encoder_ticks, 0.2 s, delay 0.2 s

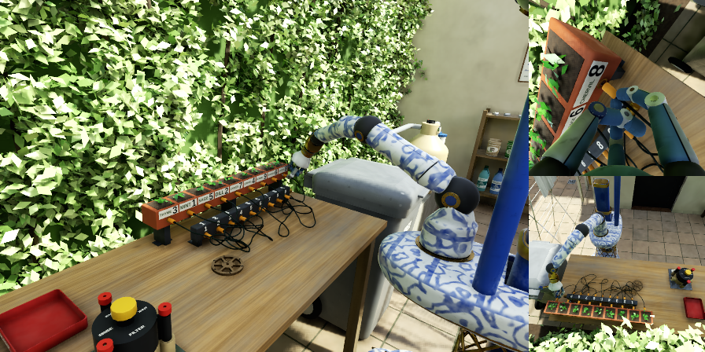R joints 7 60 -30 58 -125 -42 -51, 772 -209 104, 55 1 -83, -83 -1 -55, 15, tips 0 29 102, 8 3 143, -9 4 143. Torso joints 485. Base. Camera -42 1042 602, 58 -75 -32, -78 -62 4
2122,2733,1711,2710,627,1566,1473,15,0,29,102,8,3,143,-9,4,143,485,0,0,2048

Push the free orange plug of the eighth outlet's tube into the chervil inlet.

2143,2712,1778,2762,702,1666,1364,5,0,29,102,-7,-1,134,6,0,135,485,0,0,2048
